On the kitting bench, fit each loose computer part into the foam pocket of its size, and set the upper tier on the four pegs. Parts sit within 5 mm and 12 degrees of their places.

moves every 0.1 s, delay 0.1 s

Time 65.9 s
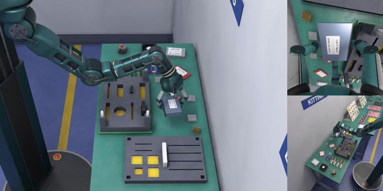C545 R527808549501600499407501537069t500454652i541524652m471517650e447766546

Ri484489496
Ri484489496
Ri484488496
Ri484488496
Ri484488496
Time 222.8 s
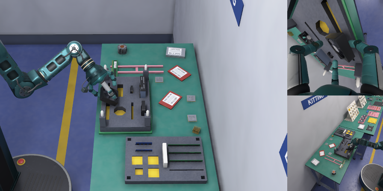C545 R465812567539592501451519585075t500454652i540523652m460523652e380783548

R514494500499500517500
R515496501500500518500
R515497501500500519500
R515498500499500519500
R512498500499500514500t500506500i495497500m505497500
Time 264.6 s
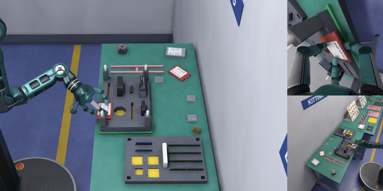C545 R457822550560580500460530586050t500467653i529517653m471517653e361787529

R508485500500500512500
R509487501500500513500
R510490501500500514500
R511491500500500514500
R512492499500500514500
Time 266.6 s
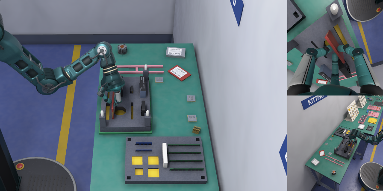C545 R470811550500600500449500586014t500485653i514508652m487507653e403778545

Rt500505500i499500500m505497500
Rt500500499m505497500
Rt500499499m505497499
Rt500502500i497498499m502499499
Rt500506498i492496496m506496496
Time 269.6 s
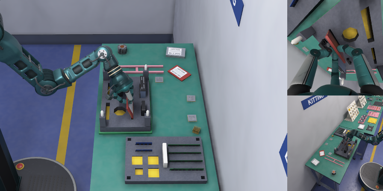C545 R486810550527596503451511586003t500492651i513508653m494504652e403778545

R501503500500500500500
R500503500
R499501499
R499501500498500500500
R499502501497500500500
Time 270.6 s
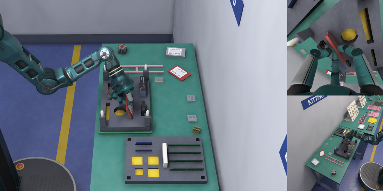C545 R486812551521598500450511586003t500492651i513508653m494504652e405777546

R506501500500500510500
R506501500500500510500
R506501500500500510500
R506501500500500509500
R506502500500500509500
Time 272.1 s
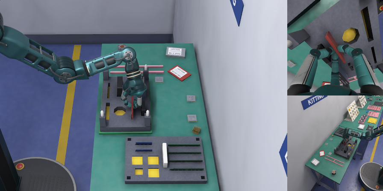C545 R491817551494600500449497586003t500493651i513508653m494504652e422765548

Rt500507496m510494493
Rt500501498i492495495m504498496
Rt500492500i500500498m494503499
Rt500487501i505503500m488507501
Rt500486502i506503500m487507502
Rm490506502
Rt500497501m496502501
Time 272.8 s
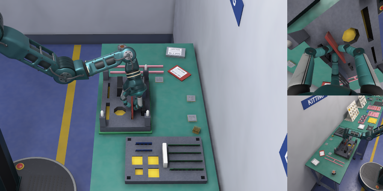C545 R491817551494600500449497586024t500479652i518510652m483510652e422765548

Ri501500500
R500499500t500501500
R500497500
R500492500
R500484500
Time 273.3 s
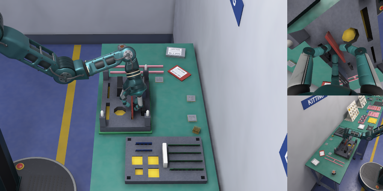C545 R491816551494600500449497586028t500478653i519511652m481511653e422765548

R500478500
R500477500
R500481500
R500489500
hold
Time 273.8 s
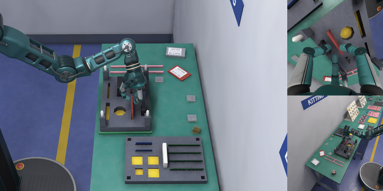C545 R491806551495600500449497586028t500478653i519511652m481511653e423764549

hold
hold
B504500503
B514500513
B527501526
R504502502 B539501537
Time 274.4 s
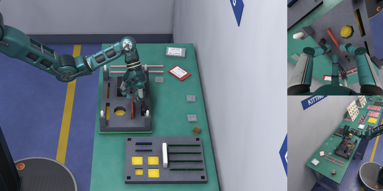C545 R493805555495600500447497584028t500478653i519511652m481511653e428764552

B550502545
R503503502 B557503553
B562503559
B562503558
B560503557
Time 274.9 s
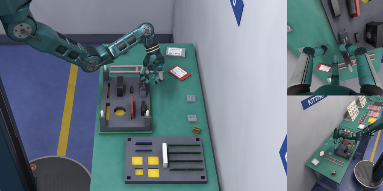C545 R516806586495600499432497573028t500478653i519511652m481511653e453764571

B555503553
B547502544
B537501533
R498498498 B524501522
R498497497500500500500 B510500511
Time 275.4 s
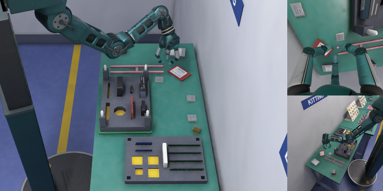C545 R531806616494600498420497560028t500478653i519511652m481511653e469764589

hold
hold
hold
hold
hold
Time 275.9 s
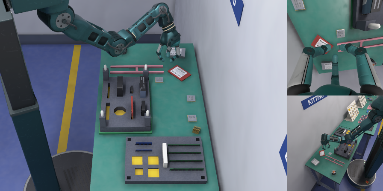C545 R530805617495600498420497560028t500478653i519511652m481511653e470763589

R507501507500493500500t500495500i504502500m496502500 B500500500
R512501513501485499500t500489500i509505500m491505500
R514503515502482499500t500485500i513508500m487508500
R514506515502482499500t500483500i516509500m484509500
R514509514501482499500t500482500i517510500m484509500
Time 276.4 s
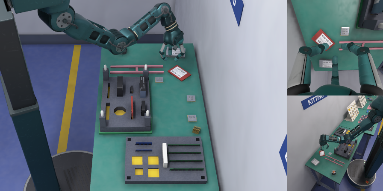C545 R536807622495600498409497542051t500466653i529516652m471517653e472761591

R513511514501482499500t500483500i516509500m484509500
R511514512502483499500
R509517509502483498500
R507519507502482498500
R505520505501482499500
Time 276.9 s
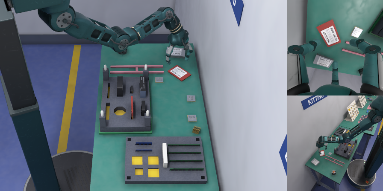C545 R542814629498600499400498509090t500446653i546527652m454527653e473759591

R503521504501483499500
R502522503501483498500
R501522501501487499500
R501520500501491499500
R501512500
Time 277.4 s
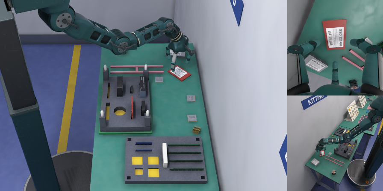C545 R543826631499600499402499480091t500446653i547527652m453527653e473761589

R500505500
hold
hold
R499503498501499500500
R498508496
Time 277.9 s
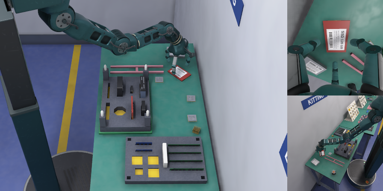C545 R543828631500600500402500478091t500446653i547527652m453527653e473761588

R498512496
R500512498
R500509500
R500505501
R500503500
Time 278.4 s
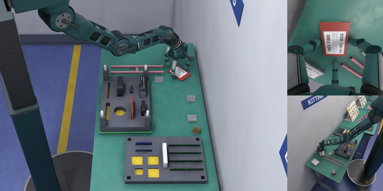C545 R543834629500600500403500477091t500446653i547527652m453527653e473761588

hold
hold
Rt500503500i497499501m502499500
Rt500508500i493496500m507496500
Rt500512500i489494500m510494500
Rt500512500m510494500
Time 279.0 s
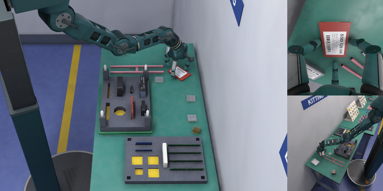C545 R543834629500600500403500477083t500451653i544525653m457525653e473761588

Rt500498500i501500500m511494500
Rm511494500
Rt500502499i499499500m504498500
Rt500509498i493496499m503498498
Rt500510499i491495499m503499498
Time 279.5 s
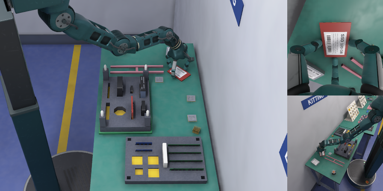C545 R543834629500600500403500477072t500453653i543525652m469518653e473761588

R500500500i490494499
R500499500m502499499
R500498500t500507499
R500499500
R500499501t500506499i492495499m504498500
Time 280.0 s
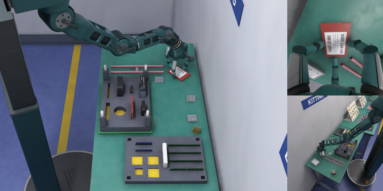C545 R543833629500600500403500477061t500460652i538522652m472516651e473762588

R500499501t500507499i491495498m505497499
R500498501t500508499i490494498m505497499
R500497500t500509498i489494497m505497498
R500495500i488493497m505497498
R500494500t500511498i486492497m504498499
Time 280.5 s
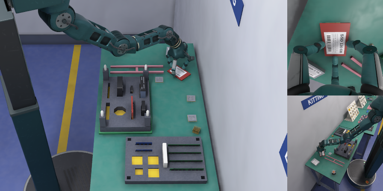C545 R543832629500600500403500477056t500460652i538522652m478513649e473762588

R500489500
R500483500
R500474500
R500465500
R500459500
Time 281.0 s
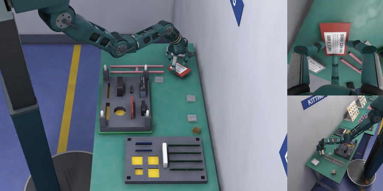C545 R543822629500600501403500477054t500460653i538522653m481511649e472763587

R500456499
R500456499
R500458500
R500465500
R500474500
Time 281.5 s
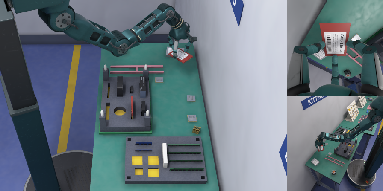C545 R543800629500600501403501477054t500460653i538522653m481511649e474760589

R500486500
hold
hold
hold
B497500499
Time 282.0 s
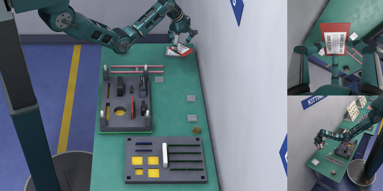C545 R543795629500600501403500477054t500460653i538522653m481511649e475759589

B489500497
B477500493
B466500490
B455501487
B447501484
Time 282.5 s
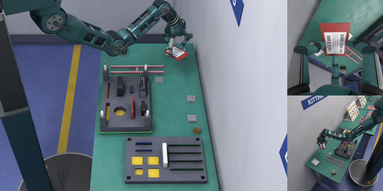C545 R533795620500600500402500480054t500460653i538522653m481511649e463759582

B440501483
B436501482
B435501481
B436501482
B439501482
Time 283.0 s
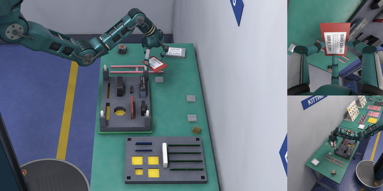C545 R505794598500600501401500487054t500460653i538522653m481511649e434759565

B444501484
B451501486
B460500489
B472500492
B484500495
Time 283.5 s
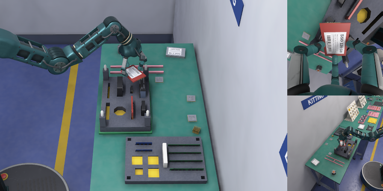C545 R484794584500600501400500492054t500460653i538522653m481511649e412759555

hold
hold
hold
hold
hold
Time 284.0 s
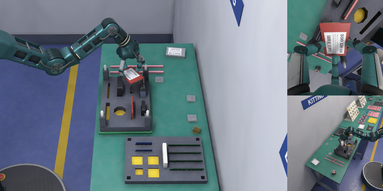C545 R485795584500600500400500492054t500460653i538522653m481511649e411759554

R484499484500507500500
R472502469501514500500
R465507462502517500500
R464510461501518501500
R464517462501518501500
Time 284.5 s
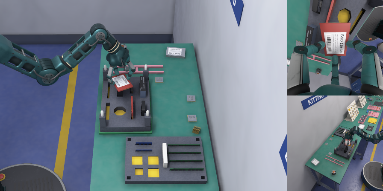C545 R471797569501600503401500515054t500460653i538522653m481511649e400771546

R467525465501519501500
R473536472501519502500
R481542479501517502500
R490540488500513501500
R496531495500508500500
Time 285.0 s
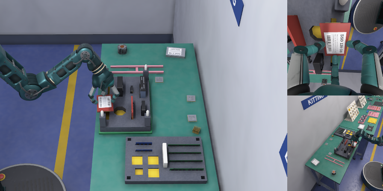C545 R458815556500600505411498545054t500460653i538522653m481511649e385780538

R499519499500504500500
R499511500t500511497
Rt500505498i491495498m494503502
Rt500495500i500500499m483510504
Rt500488500i507504500m476514504
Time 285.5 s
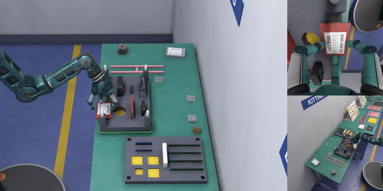C545 R458821555500600505412498548058t500459652i537521652m475514651e384781537

R500500500t500487500i509505500m479512502
Rt500491500
Rt500497500
hold
hold
hold
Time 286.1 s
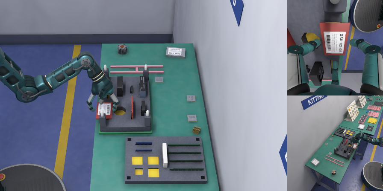C545 R458821555500600505412498548089t500447653i546526652m455526653e384781537

R495493496500502498500t500506500i495497500m505497500
R491487492500505494500t500511500i490494500m510494500
R490490493500508490500t500512500i490494500m510494500
R492497495500510487500t500512500i490494500m510494500
R494501496500512485500t500504500i497498500m503498500
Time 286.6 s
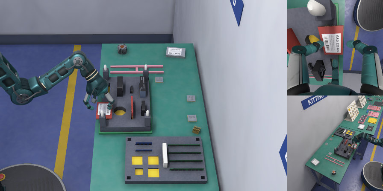C545 R455817552515599504419509557065t500460653i536521652m465520653e375784535

R495502497501512485500t500504499i494497499m506497499
R495502497502511485500t500503500i498499500m502499500
R495503497503511485500t500505500i496498500m504497500
R495504497504511485500i497498500m503498500
R496505498504511484500t500503499i495497499m505497499
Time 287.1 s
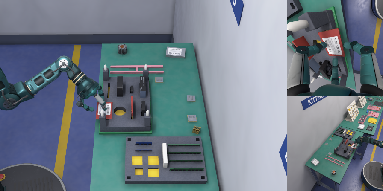C545 R453819551542591502438527574052t500466652i530518652m470517652e362787530

R496506498505511484500t500501500i499499500m501499500
R497507499505510485500t500502500i498499500m503498500
R498509499505508488500t500499501i500500501m499500501
R499512499504506490500t500499500
R502510500m499501500
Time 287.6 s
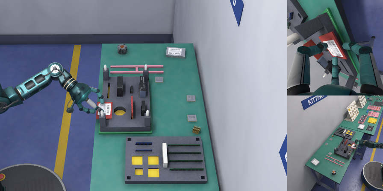C545 R452823550564577501459533585049t500467653i528516652m472516653e354787526

R506507500501501498500
R510503500
R512501500500500501500
R509496500500500504500
R505491500500500507500
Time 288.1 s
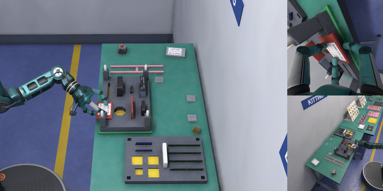C545 R457824550564577501460532586049t500467652i528516653m472516652e358787528

R504486500500500509500
R506483500500500511500
R508485501500500512500
R509488501500500513500
R510490500499500514500
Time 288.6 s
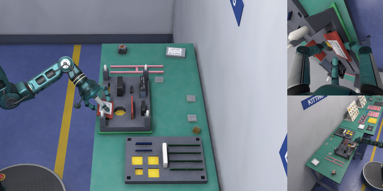C545 R459817550547588501454523586049t500467652i528516653m472516652e369786534

R511491500499500514500
R512492500500500514500
R512493500500500515500
R513494500499500516500
R514495500499500516500
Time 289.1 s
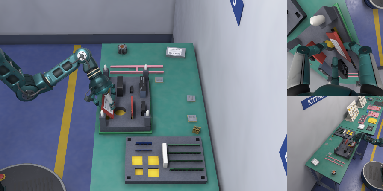C545 R464813550524597500450512586049t500467652i528516653m472516652e383781539

R515497500500500516500
R514498500500500515500t500502500i497498500m502499500
R509497500500500509500t500508500i492496500m507496500
R503496500t500511500i489494500m510494500
R499497500t500512500i489494500m510494500
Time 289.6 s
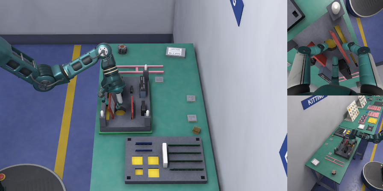C545 R470812550500600500448500586036t500474652i522513653m477513653e401771543

R499497500t500512500i490494500m510494500
R500498500t500505500i495497499m504497500
R501498500t500505500i496498499m505497500
Rt500502499i495497498m504498498
Rt500506497i492495496m508496496
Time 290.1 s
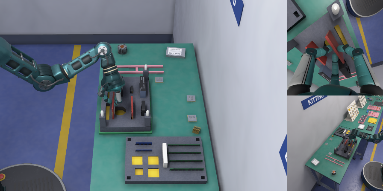C545 R470811550500600500448500586014t500485652i513507652m486508652e401771543

Rt500504500i500500501m504498500
Rt500499500i500500501m499500500
Rt500502499i495497497m503498498
Rt500505497i489494494m508496495
R500500500t500508496i488493492m510494494
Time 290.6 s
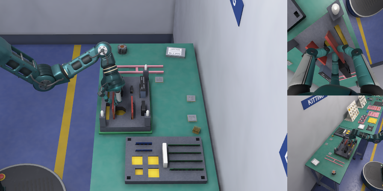C545 R470811550500600500448500586009t500487651i512507652m490506650e401771543

R500498500
R498494502m507496496
R493488513500500496500t500504498
R487485526501500491500i488493494
R481490538501500488500
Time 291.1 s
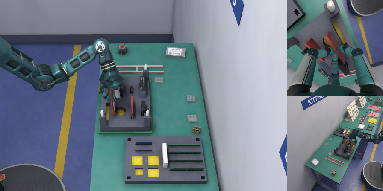C545 R467806556507600500448503586006t500490649i512507652m492505649e398773545

R477496545501500487500
R476500547501500486500
R477502545502500486500
R483508533501500490500
R491513519501500495500
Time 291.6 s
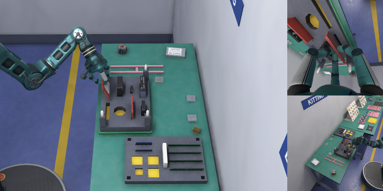C545 R456806579531595502451514586005t500490649i512507652m492504649e384778552

R496510508501500498500
R499504502
hold
hold
R500499500500500501500
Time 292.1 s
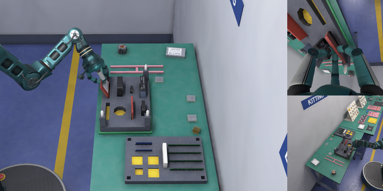C545 R455809581533594503451514586005t500490649i512507652m492504649e382778552

R503500501500500503500
R505501502500501504500
R505501503500501505500
R505501503500501506500
R505500503500501505500
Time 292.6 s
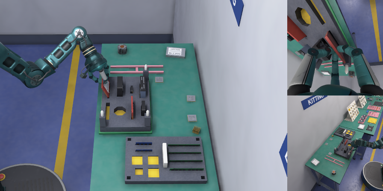C545 R457810582525597502451511587005t500490649i512507652m492504649e387776554

R503502502
R501503501500500501500
R499503499
hold
R499501500499500500500
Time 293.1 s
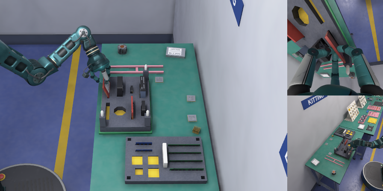C545 R458811582522597502451509587005t500490649i512507652m492504649e388775555

R499502501497500500500
R498502501
R497501501
R499501500500500503500
R503501500500500507500
